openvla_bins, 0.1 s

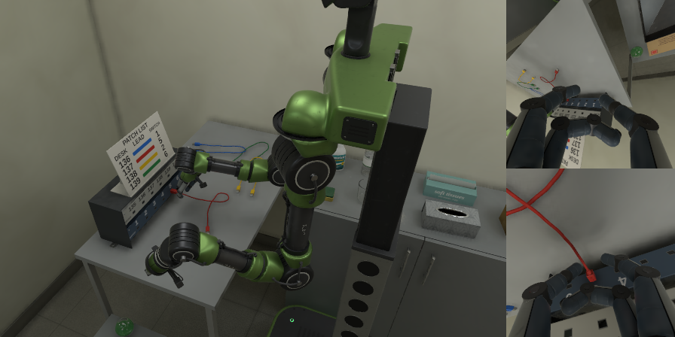R -281 92 1562, -37 67 64, -57 38 -73, 4, tips 0 -21 145, 12 23 147, -12 -21 97. L -254 273 1120, -13 27 95, -83 50 -25, 5, tips 0 21 146, 12 -23 146, -12 22 97. Base. Camera 1998, 0 -80 -60

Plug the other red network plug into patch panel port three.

133 133 123 125 110 109 8 128 128 128 128 128 128 128 128 128 128 128 128 128 128 128 9 128 128 128 128 128 128 128 128 128 128 128 128
